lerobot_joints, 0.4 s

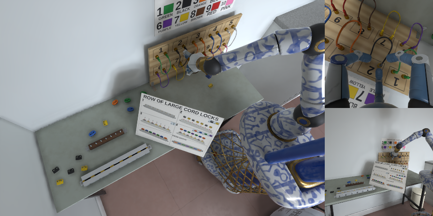R joints -23 33 39 102 -83 54 16, 521 361 290, 71 -1 -70, -2 100 -4, 37, tips 0 -27 132, 23 13 132, -23 14 133. Torso joints 587. Base. Camera -8 707 1016, 38 -16 -91, -29 -95 4
{"j1.pos": -22.7, "j2.pos": 33.2, "j3.pos": 38.9, "j4.pos": 102.5, "j5.pos": -82.5, "j6.pos": 54.3, "j7.pos": 15.9, "grip.pos": 26, "thumb_x.pos": 0.0, "thumb_y.pos": -26.8, "thumb_z.pos": 132.4, "index_x.pos": 23.2, "index_y.pos": 13.3, "index_z.pos": 132.3, "middle_x.pos": -22.8, "middle_y.pos": 13.5, "middle_z.pos": 132.6, "t1.pos": 586.7, "forward.pos": 0.0, "left.pos": 0.0, "turn_left.pos": 0.0}

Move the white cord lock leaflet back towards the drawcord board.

{"j1.pos": -21.8, "j2.pos": 34.3, "j3.pos": 45.7, "j4.pos": 91.8, "j5.pos": -58.7, "j6.pos": 58.9, "j7.pos": 40.1, "grip.pos": 26, "thumb_x.pos": 0.0, "thumb_y.pos": -26.2, "thumb_z.pos": 132.7, "index_x.pos": 22.4, "index_y.pos": 13.3, "index_z.pos": 132.1, "middle_x.pos": -22.4, "middle_y.pos": 13.2, "middle_z.pos": 132.5, "t1.pos": 587.2, "forward.pos": 0.2, "left.pos": 0.0, "turn_left.pos": 0.0}
